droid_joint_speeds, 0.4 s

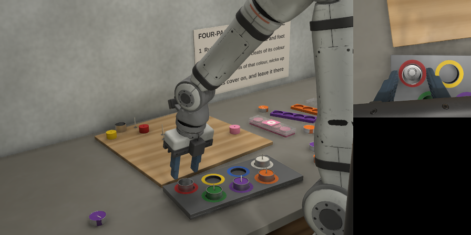R joints -17 1 135 -9 29 25, 435 95 66, 27 0 -96, 0 -100 0, 48. Torso joints 351. Base. Camera -315 558 529, 81 -48 -35, -53 -84 -6

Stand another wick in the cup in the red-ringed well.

[0.25, 0.26, -0.49, 0.21, 0.34, -0.43, 0.56, 0.000, 0.000, 0.000, 0.000]
